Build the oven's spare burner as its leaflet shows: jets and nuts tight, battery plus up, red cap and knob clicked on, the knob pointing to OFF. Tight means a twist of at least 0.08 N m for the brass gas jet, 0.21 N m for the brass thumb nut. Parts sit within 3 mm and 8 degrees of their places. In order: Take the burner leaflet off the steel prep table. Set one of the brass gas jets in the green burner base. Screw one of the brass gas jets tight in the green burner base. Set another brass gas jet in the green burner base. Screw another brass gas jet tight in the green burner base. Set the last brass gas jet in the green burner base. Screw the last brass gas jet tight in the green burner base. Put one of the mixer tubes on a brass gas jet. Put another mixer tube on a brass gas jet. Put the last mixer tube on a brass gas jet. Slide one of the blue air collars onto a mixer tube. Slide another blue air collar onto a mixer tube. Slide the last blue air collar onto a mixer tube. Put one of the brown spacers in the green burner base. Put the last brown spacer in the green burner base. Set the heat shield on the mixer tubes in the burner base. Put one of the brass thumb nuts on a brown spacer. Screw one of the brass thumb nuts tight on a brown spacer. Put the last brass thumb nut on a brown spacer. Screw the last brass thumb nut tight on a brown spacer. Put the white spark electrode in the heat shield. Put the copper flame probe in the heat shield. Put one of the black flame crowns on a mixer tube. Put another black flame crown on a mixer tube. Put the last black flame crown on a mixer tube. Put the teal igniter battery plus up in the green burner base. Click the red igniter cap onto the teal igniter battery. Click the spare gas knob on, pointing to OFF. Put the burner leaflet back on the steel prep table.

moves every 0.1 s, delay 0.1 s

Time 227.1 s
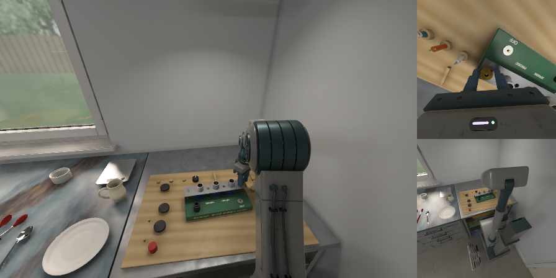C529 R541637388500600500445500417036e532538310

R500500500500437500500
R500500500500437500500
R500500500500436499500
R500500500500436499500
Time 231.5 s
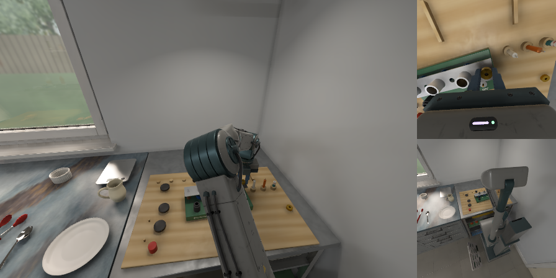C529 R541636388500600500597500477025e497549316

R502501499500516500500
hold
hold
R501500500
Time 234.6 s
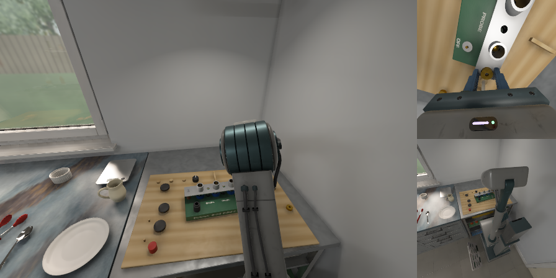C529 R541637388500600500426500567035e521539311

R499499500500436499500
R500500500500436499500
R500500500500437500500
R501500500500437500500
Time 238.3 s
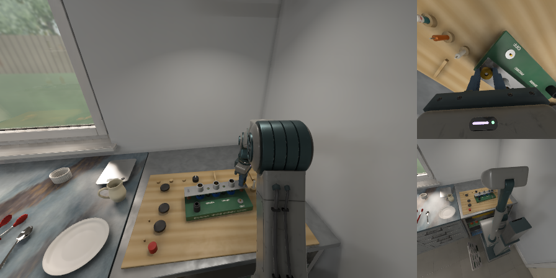C529 R541637388500600501433500426027e531538310

R501500499499563501500
R501500499500563501500
R501500499500564501500
R501500499500564501500e484503502
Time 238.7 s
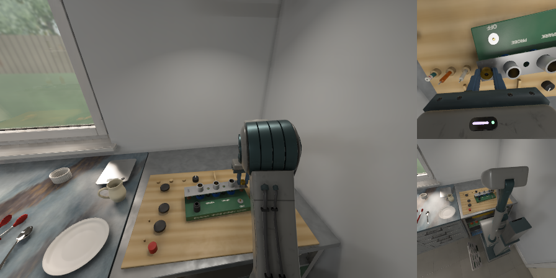C529 R541637388500600501401500514027e525538310

R501500499500563501500
R501500499500563501500
R501500499500563501500
R501500499500564501500
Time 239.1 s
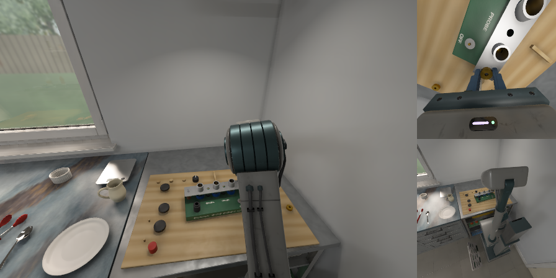C529 R541637388500600500448500585027e518540311

R501500499500564501500
R501500499500563501500
R501500499500563501500
R501500499500548500500
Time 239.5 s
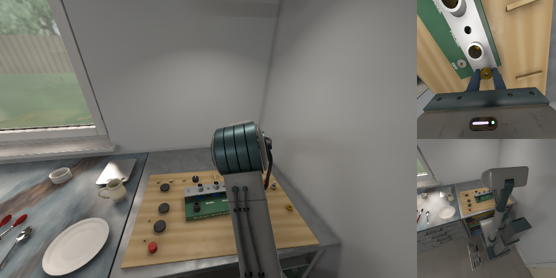C529 R541637388500600500532500595027e512542313

R502500499500525500500
hold
R501500499
hold
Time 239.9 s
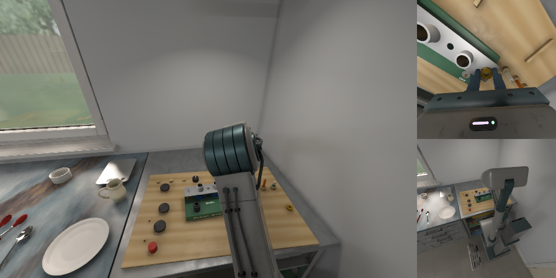C529 R541637388499600500560500580027e511542313

R501500499500502499500
R501500499500509499500
R501500499500516500500
R501500499500520500500
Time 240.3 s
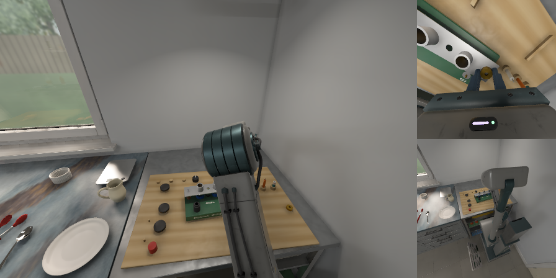C529 R541637387500600500569500572027e510543313

R500500500500520500500e490504502
R500500500500520500500
R500500501500520500500
R500500501501520500500
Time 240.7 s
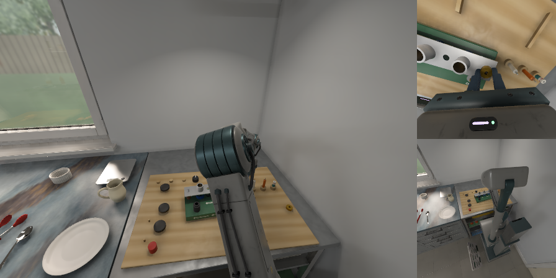C529 R541637387500600500586500551025e506544314

R500500501501519500500
R500500500500493500500
hold
hold
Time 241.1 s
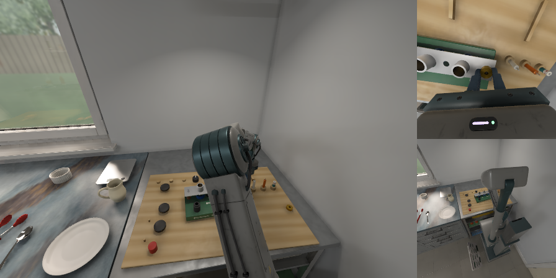C529 R541637387500600500587500550025e506544314

hold
hold
R500500501500507500500
R500500501500513500500
R500500502500512500500
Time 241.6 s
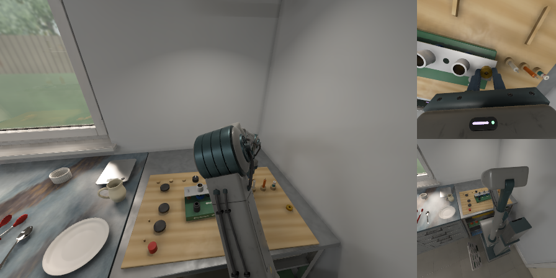C529 R541637387500600500589500546025e506544314

hold
hold
R500500500500500500500
hold
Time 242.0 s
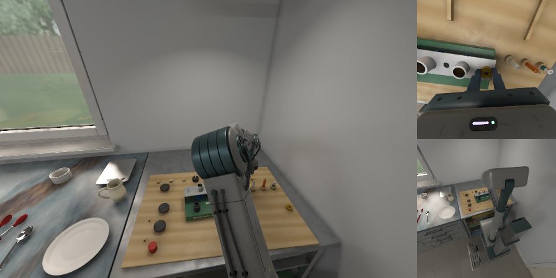C529 R541637387500600500592500540025e505545315

hold
hold
R500500500500500500511
hold
hold
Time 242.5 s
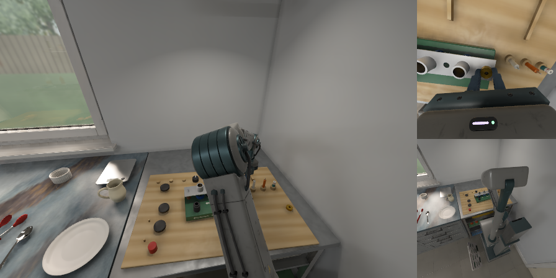C529 R541637387500600500592500540036e505545314

hold
hold
R501494501500501500500
R501487501
R506479499500496500500
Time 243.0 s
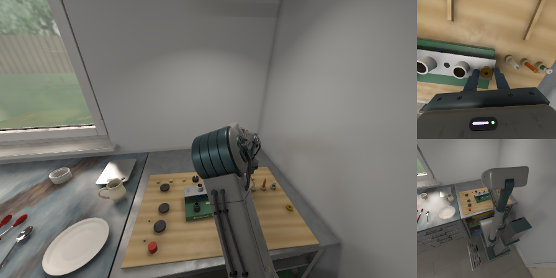C529 R541635387500600500592500539036e506544314

R512475496500488500510
R526485490500475500500
R538501485500463500500
R549516481500453500500
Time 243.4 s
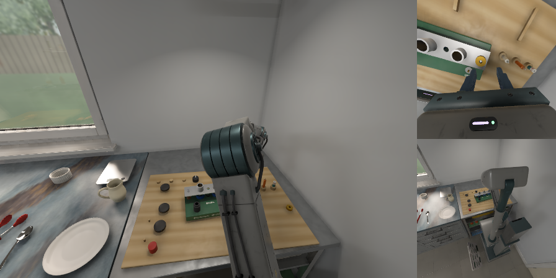C529 R550629384500600500575500566046e513540311

R553521479500446500500
R555522477500442500500
R555522477500442500500
R553522479500446500500
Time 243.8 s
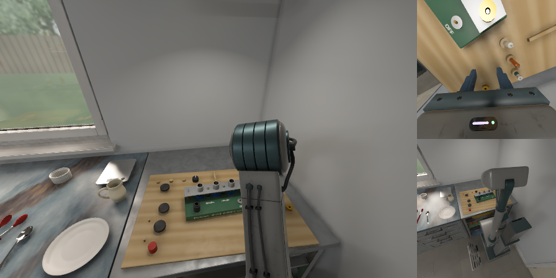C529 R572638375499600500508500600046e527539311

R550521480500453499500
R543519483500464499500
R534516486500474500500
R521513492500485500500
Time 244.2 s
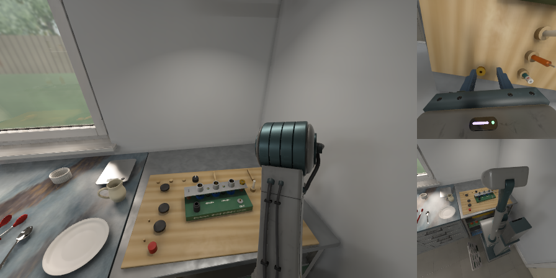C529 R588645369500600500459500591046e537540313

R510511496500493500500
R502507499
hold
hold
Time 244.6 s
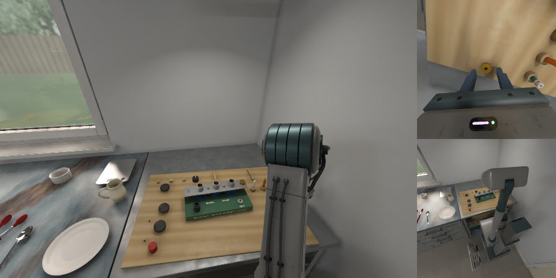C529 R592649367499600500451500587046e541541315

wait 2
R500508499
R500514498500500499500
R500517499
R499513500
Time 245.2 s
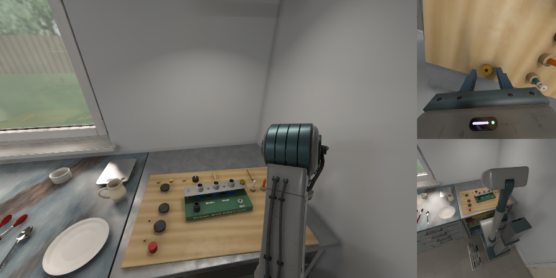C529 R592652367500600500451500587046e541542316

R500507500
R500503500500500500472
hold
hold
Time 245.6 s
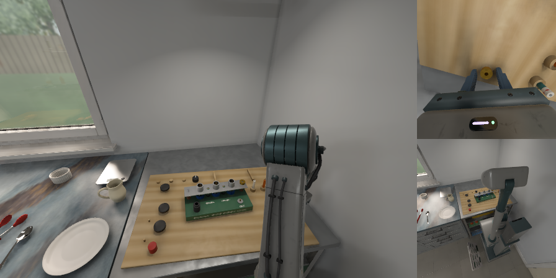C529 R592655367500600500451500587025e542543318

hold
R500499500
R500492500
R500482500500500500490
R499467500
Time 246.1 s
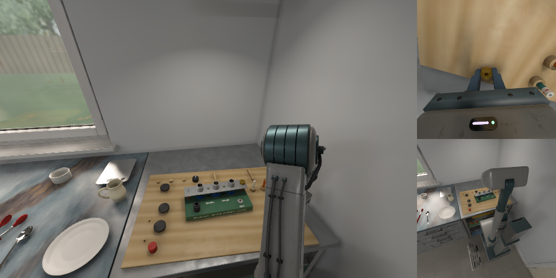C529 R592653367500600500451500587025e541542316

R496455501500497500500
R486451501500483500500
R474454502499466500500
R461467503499452500500
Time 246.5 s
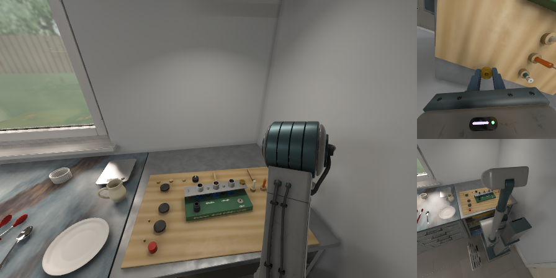C529 R588636367500600500438500579025e538536305

R452479504499444500500
R446489504500440500500
R445494504500439501500
R447497504500440501500
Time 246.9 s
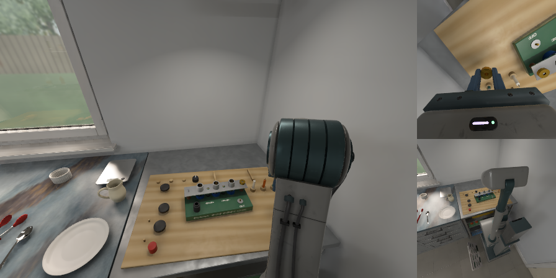C529 R572628368501600500403501522025e535532297

R449498505499440500500
R450497504500439500500
R451497503500439500500
R453497503500440500500
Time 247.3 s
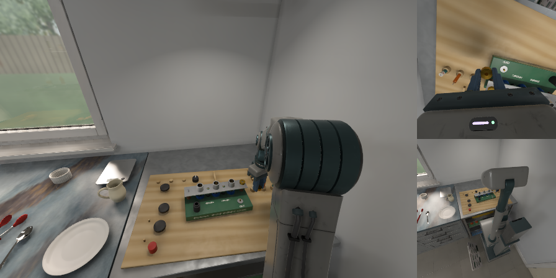C529 R551627370500600500419500442025e533531293

R453498504500440500500
R453498505500439500500
R453497504500439500500
R452497504500439500500
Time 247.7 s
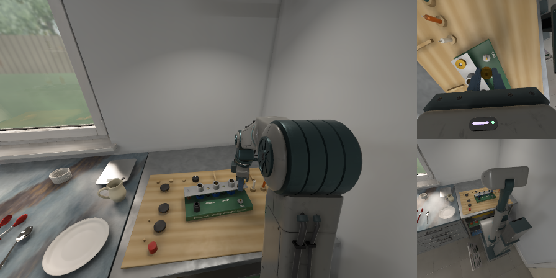C529 R530626372501600500501500400025e530530292

R451497503500440500500
R450498503500440500500e489503508
R448497504500439501500
R444497505500439501500
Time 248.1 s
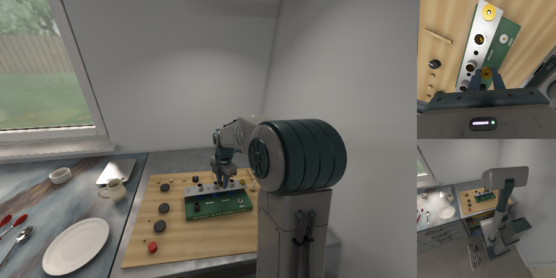C529 R510625373501600500576499435025e526532295

R442497505500440500500
R442499504500445500500
R445502503500451500500
R459511503500462501500
